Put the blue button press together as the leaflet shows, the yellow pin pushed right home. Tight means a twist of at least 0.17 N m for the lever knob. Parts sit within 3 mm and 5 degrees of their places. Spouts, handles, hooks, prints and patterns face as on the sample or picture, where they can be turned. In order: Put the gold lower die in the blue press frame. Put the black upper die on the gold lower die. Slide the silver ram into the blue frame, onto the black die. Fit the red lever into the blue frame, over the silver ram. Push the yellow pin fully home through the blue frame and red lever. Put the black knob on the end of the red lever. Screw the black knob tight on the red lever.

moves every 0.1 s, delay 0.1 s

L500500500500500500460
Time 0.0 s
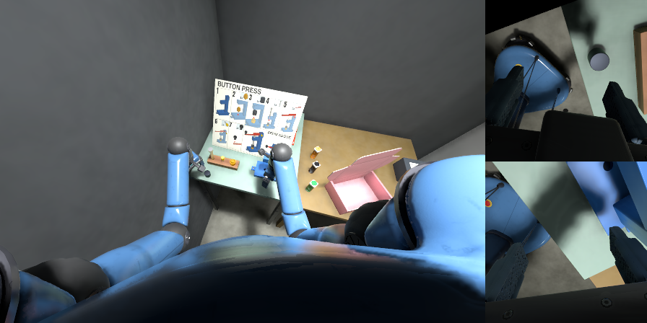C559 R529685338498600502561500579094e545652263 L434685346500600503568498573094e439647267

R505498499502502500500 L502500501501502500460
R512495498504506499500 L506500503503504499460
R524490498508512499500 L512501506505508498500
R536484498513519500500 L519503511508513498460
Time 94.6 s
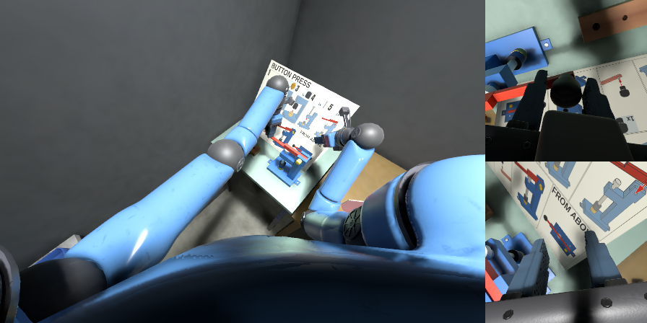C559 R579638364492579560596490526042e558649279 L524647380500600500469500595043e484593312

L500499500500465500500
L500500500500480500500
hold
hold
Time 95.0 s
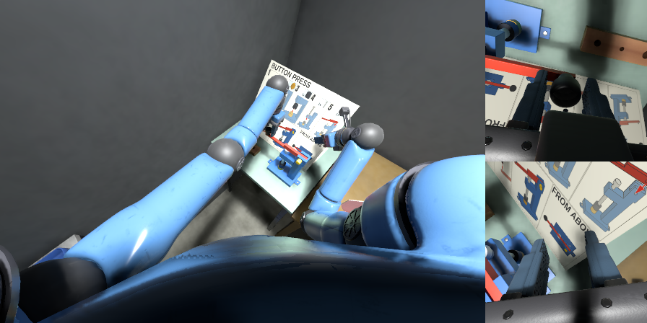C559 R579638364492579560596490526042e558649279 L524647380500600500425500566043e484592312

L500500499500501500483
hold
hold
hold
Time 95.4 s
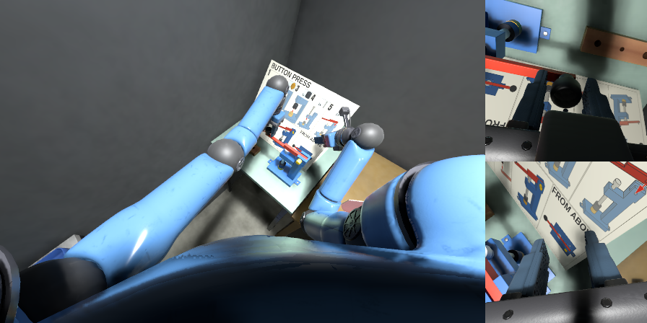C559 R579638364492579560596490526042e558649279 L524647380500600500425500566043e484593312

hold
hold
L500499500500502500500
L500499500501513500494
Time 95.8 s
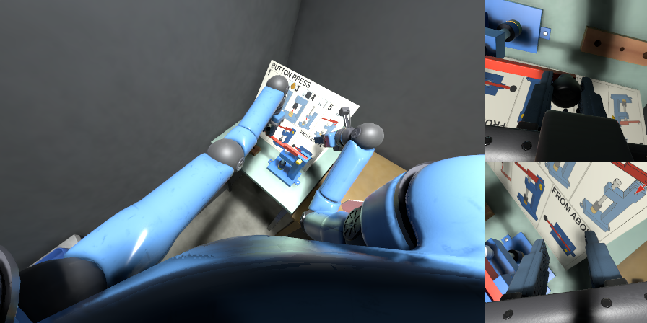C559 R579638364492579560596490526042e558649279 L524647380500600499426500567031e484593312

L499499500501526500500
L499500499500538500500
L500500500500546500500
L500500500500550500500
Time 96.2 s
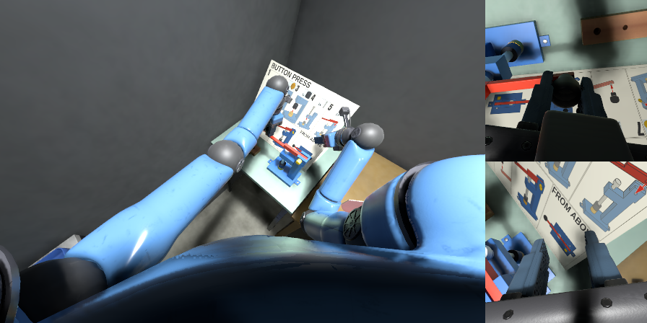C559 R579638364492579560596490526042e558649279 L524647380500600500462500593031e484594311

L500499500500551500500
L500499499500551500500
L500499499500551500500
L500500499500551500500
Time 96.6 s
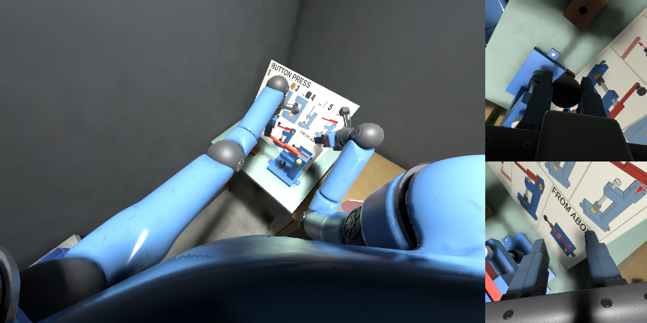C559 R579638364492579560596490526042e558648279 L524647380500600500538500593031e484594311

L499500500500551500500
L499499500500551500500
L500499500500551500500
L500500499500551500500
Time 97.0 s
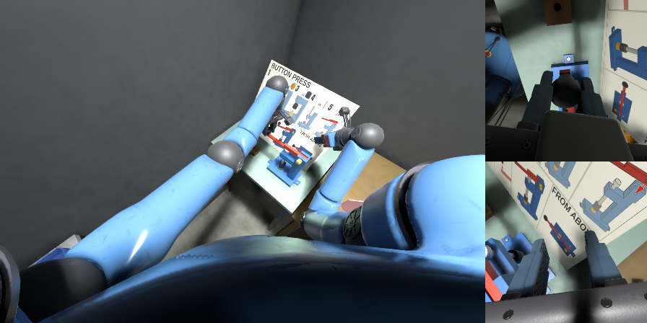C559 R579638364492579560596490526042e558649279 L524647380500600500592500539031e483594311

L500499499500551500500
L500499499500551500500
L500499500500551500500
L500499500500551500500
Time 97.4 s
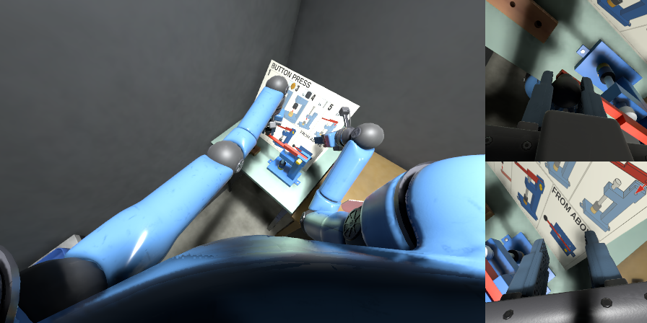C559 R579638364492579560596490526042e558648279 L524647380500600500593500463031e483594311

L499499500500552500500
L499500499500552500500
L499500499500552500500
L499499498500552500500
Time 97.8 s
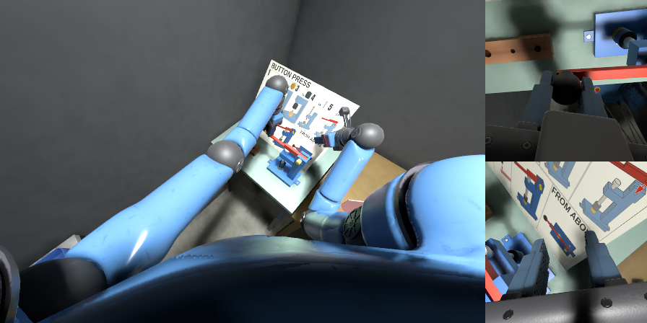C559 R579638364492579560596490526042e558648279 L524647380500600500541500409032e483594311

L501499498500553500500
L502500497500553500500
L504499495500552500504
L503499495500545500500
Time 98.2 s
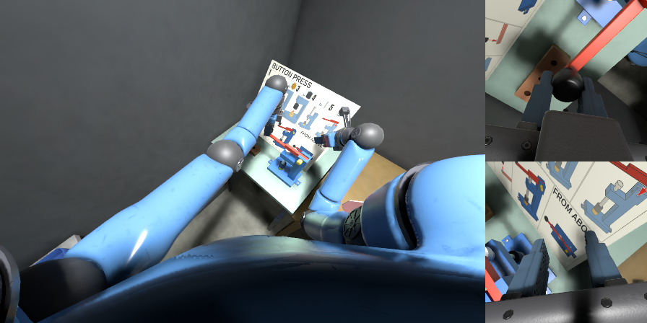C559 R579638364492579560596490526042e558648279 L524647380500600500466500406032e484594311

L502499496500535500500
L501500497499520500500
hold
L500499499
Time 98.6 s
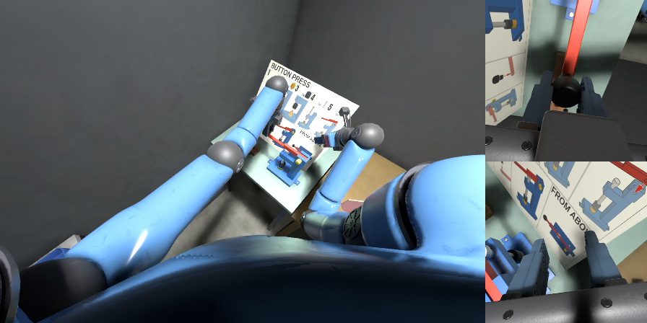C559 R579638364492579560596490526042e558649279 L524647380500600500431500428031e483594311

L500499499500501500504
hold
hold
L499499499500501500512
hold
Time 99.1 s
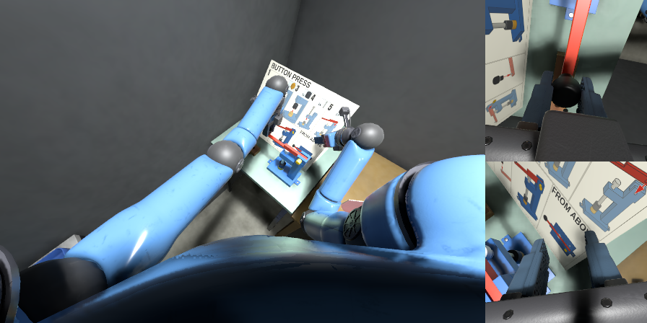C559 R579638364492579560596490526042e558648279 L524647380500600500431500428031e483594311

hold
hold
hold
hold
hold
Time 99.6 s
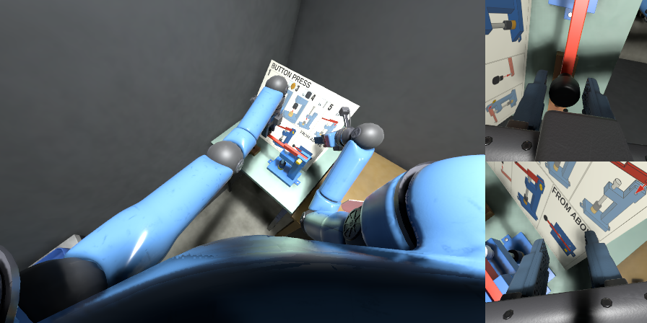C559 R579638364492579560596490526042e558649279 L524647380500600500430500428043e483594311

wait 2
L500500500500492500500
L501500500500484500500
L501499500500477500500
L500499500500474500500
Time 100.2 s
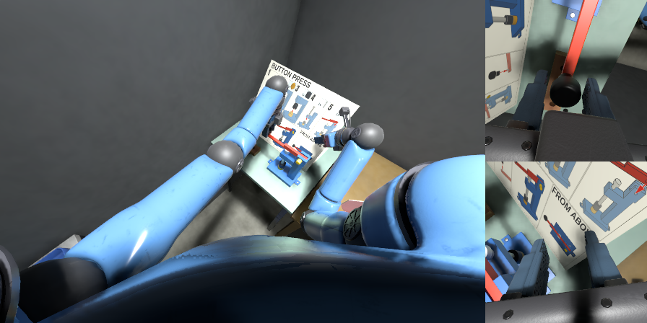C559 R579638364492579560596490526042e558649279 L524647380500600500439500421043e483594311

L500500500500476500500
L500500500500481500500
L500499499500490500500
L500499499500497500500
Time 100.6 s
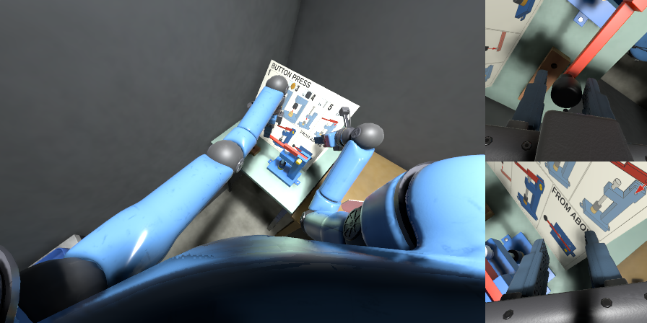C559 R579638364492579560596490526042e558649279 L524647380500600500471500404043e483594311

hold
hold
L500500500500500500480
hold
hold
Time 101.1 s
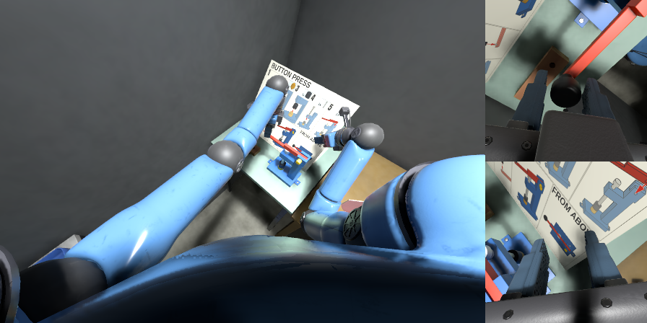C559 R579638364492579560596490526042e558649279 L524647380500600500474500404043e483594311

hold
hold
hold
L500500500500504500500
L499500500500512500490
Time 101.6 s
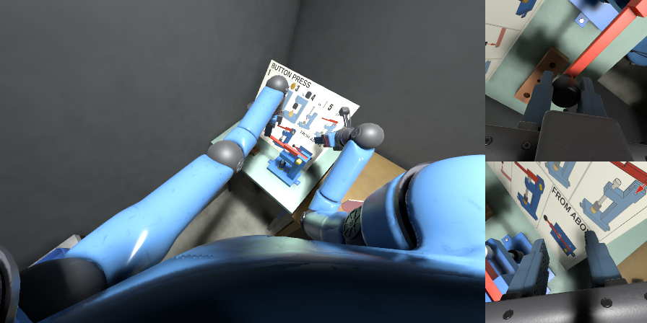C559 R579638364492579560596490526042e558649279 L524647380500600500474500404031e483594311

L499500499500521501500
L499500498500527501500
L499500498500528500500
L500500497499525500500
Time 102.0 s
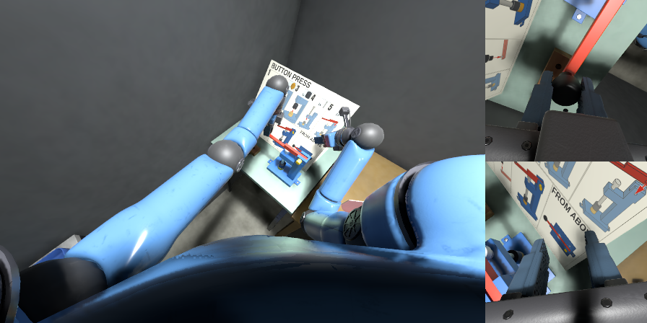C559 R579638364492579560596490526042e558648279 L524647380500600501455500411031e483594311

L500500497499518500500
hold
hold
hold
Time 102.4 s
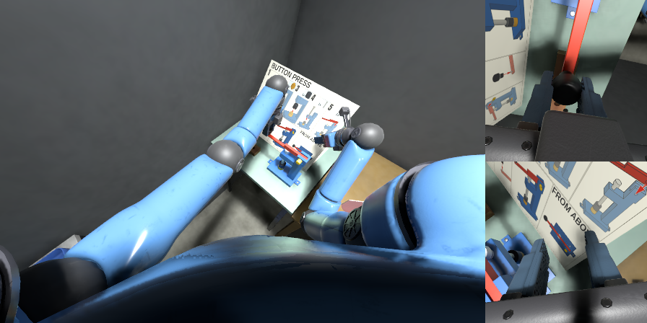C559 R579638364492579560596490526042e558648279 L524647380500600500432500427031e483594311

hold
L501500497499502500512
hold
hold
L500500497500502500500
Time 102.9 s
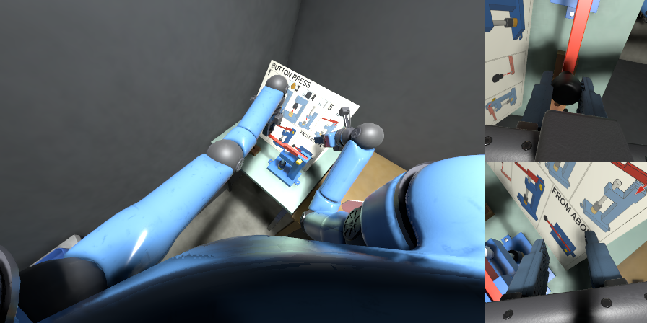C559 R579638364492579560596490526042e558648279 L524647380500600500432500427039e483593311

L500499499
hold
hold
hold
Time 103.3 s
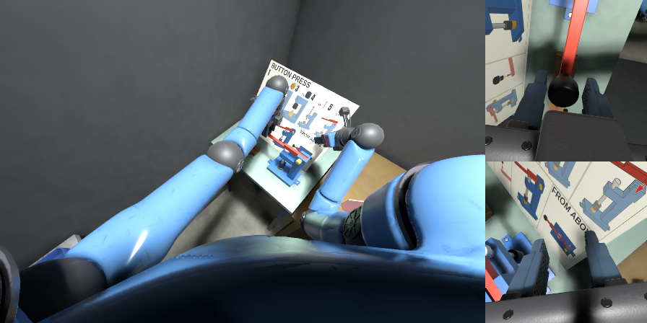C559 R579638364492579560596490526042e558649279 L524647380500600500431500428043e483594311

L500493500
L498485501500500500527
L491479504503498499500
L482479508507495497500
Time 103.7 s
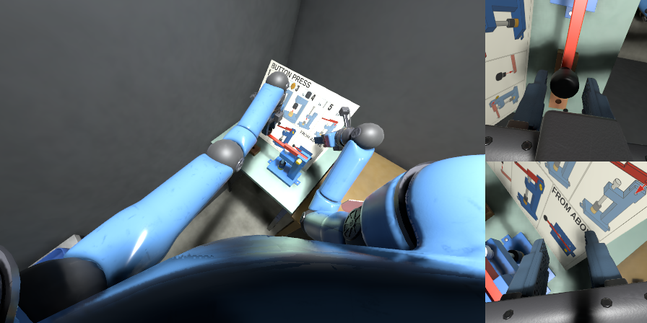C559 R579638364492579560596490526042e558649279 L523643381500600501431501428043e483593312

L468484515512491494500
L458489520515488493500
L458492519514488492500
L465493517512490493500
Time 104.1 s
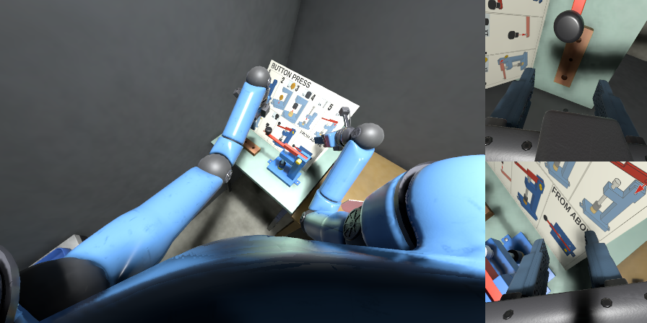C559 R579638364491579560596490526042e558648279 L509636387508598520443521421070e475607309

L476495512508493495500
L487497506505496497500
L495499503
hold
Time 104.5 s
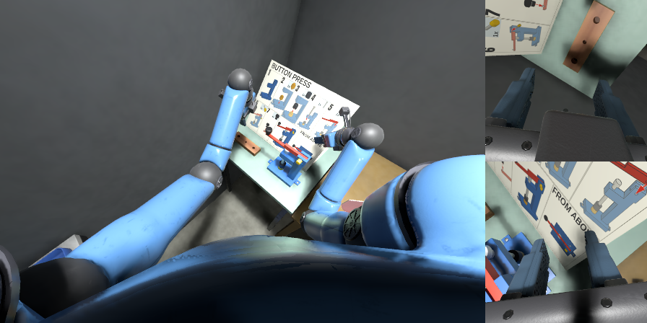C559 R579638364492579560596490526042e558648279 L500634392512594532452534419070e467615307

L499499500
hold
hold
hold
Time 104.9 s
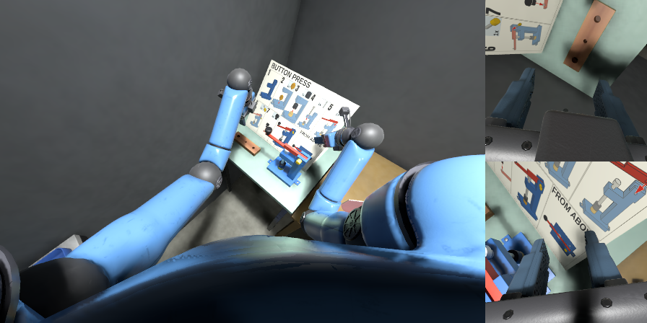C559 R579638364492579560596490526042e558649279 L499634392512594532452534419070e467615307

hold
hold
hold
hold
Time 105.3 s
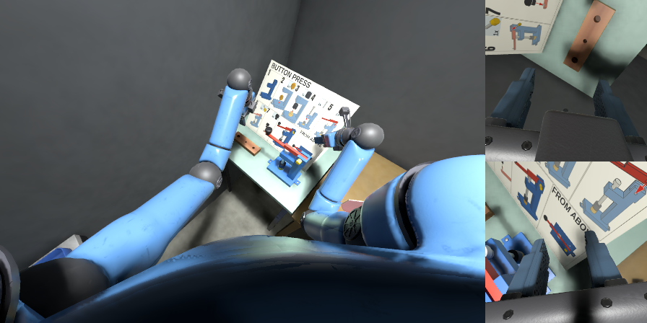C559 R579638364492579560596490526042e558649279 L499634392512594532452534419070e466615307

hold
hold
hold
hold
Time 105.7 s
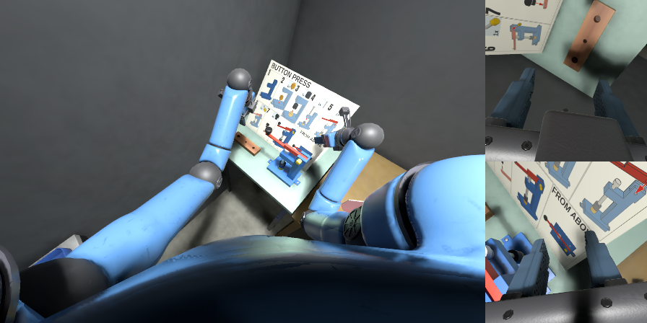C559 R579638364492579560596490526042e558649279 L499634392512594532452533419070e467615307

done
